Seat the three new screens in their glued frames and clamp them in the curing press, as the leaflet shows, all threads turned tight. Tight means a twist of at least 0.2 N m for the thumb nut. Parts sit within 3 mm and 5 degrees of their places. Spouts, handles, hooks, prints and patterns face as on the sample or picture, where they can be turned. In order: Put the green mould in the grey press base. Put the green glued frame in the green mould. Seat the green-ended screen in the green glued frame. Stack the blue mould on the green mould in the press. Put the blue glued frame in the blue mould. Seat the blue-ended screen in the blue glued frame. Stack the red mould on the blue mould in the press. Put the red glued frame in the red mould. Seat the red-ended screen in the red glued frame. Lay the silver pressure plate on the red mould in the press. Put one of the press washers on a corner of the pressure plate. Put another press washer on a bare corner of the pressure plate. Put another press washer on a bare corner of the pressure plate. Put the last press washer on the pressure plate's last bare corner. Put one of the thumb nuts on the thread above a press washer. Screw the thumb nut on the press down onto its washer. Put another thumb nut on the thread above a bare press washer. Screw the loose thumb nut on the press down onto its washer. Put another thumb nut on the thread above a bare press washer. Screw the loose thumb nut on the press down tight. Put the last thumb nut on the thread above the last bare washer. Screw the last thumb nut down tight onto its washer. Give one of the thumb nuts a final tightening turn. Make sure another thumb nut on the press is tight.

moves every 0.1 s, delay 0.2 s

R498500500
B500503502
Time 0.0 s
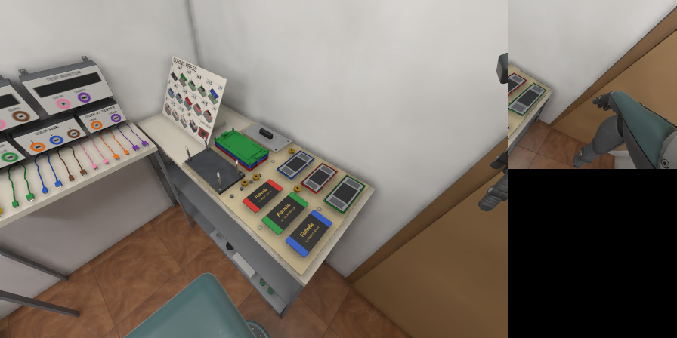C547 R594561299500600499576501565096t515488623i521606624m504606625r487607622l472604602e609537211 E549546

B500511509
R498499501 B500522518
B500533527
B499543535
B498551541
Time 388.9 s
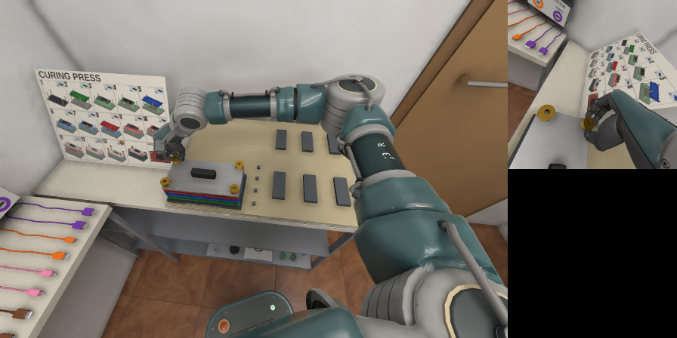C554 R441617347499600500408499540016t513531624i525563626m505559624r490543556l478542550e545559329 E483553

R498499495500507500500
R498499495500506500500
hold
hold
Rt511523492i499484495m500496498
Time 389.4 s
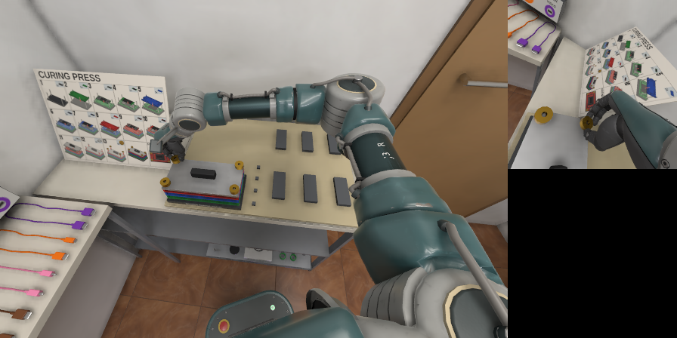C554 R441617348500600500412500547015t514531624i522564626m506557623r490543556l478542550e544559329 E483553

Rt504508498i500495498m500499499
R497498493t500499500i500501500m500501500
Rt500499500i499501500m500501500
R497498494t501499500i499501500m500502500
R498497495t502499500i500502500m500502500
R498498495t502496500i500505500m500507500r500499501l500499501
Rt502493500i501506500m501511500r500499502l501497503
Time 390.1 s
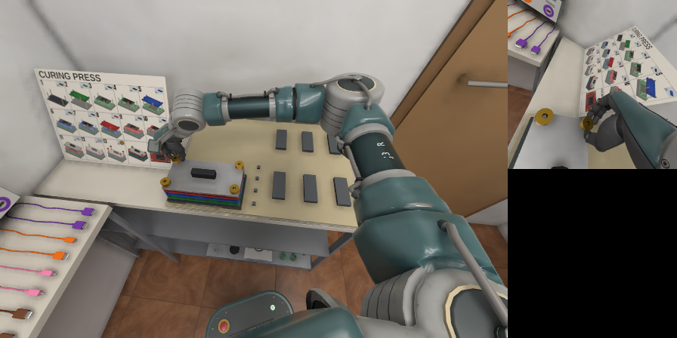C554 R441616347500600500412500547021t512528624i522567626m506560624r490543556l478542550e544559329 E483553

Rt502493500i501503500m501511501r500498506l500499504
Rt501497500m500506501r500499504l500499503
Ri501500500m500501501r500499506l501499505
Rt500501500r500499505l501499504
R500499499t500501500m500499500l501500504
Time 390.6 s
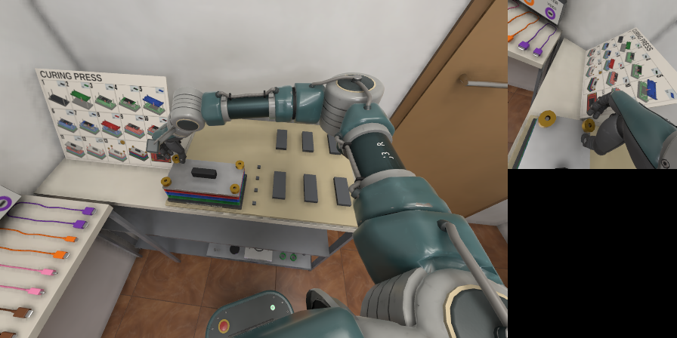C554 R440616347500600500412500547037t515521624i523572626m506573625r490541561l478540555e544559329 E483553

R499494499l500500502
R499486499t500498500i500503500m500503500r500500501
R499474498t500492500i500508500m500508500e501485501
R500464499t500487500i500513500m500513500e500480500
R500459499e501478499
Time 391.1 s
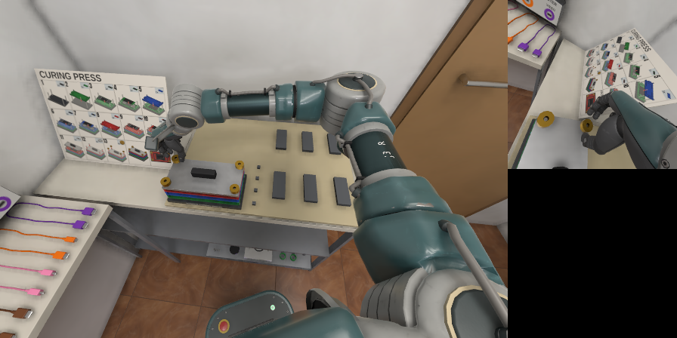C554 R440612347500600500412500547038t515521624i524573626m506574625r490540566l479539559e545555329 E483553

R499461499
R499470498
R499481498t500499500
R499492499
R499498499
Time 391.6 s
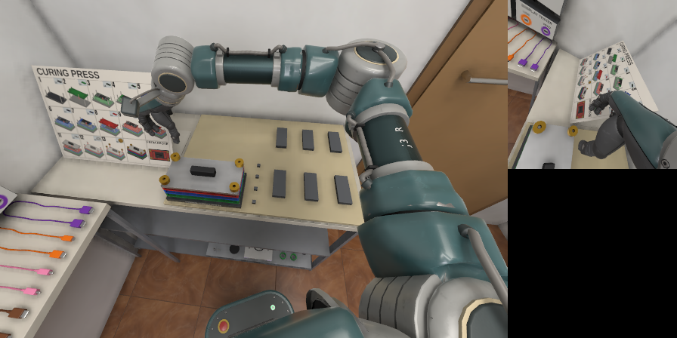C554 R440591347500600500412500547062t515509624i524585626m506585625r490540566l478539559e545544329 E483553

hold
hold
hold
hold
hold
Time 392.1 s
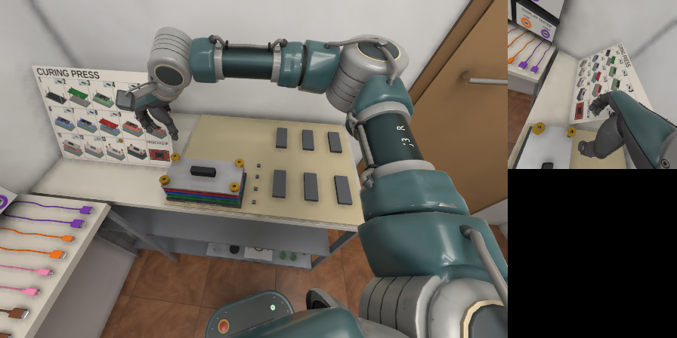C554 R440590347500600500412500547062t515508624i524585626m506585625r490540566l478539559e544544329 E483553

hold
hold
hold
hold
hold
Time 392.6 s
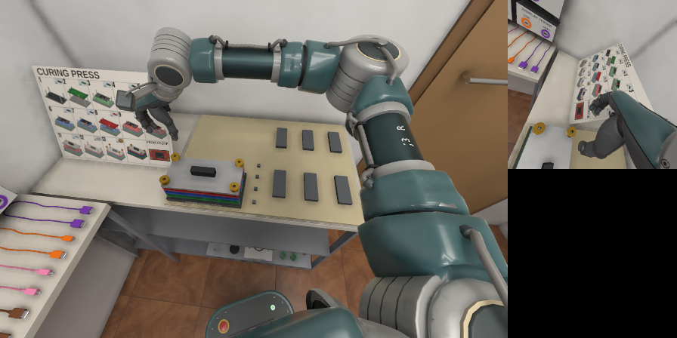C554 R440590347500600500412500547062t515508624i524585626m506585625r490540566l478539559e544544329 E483553

done
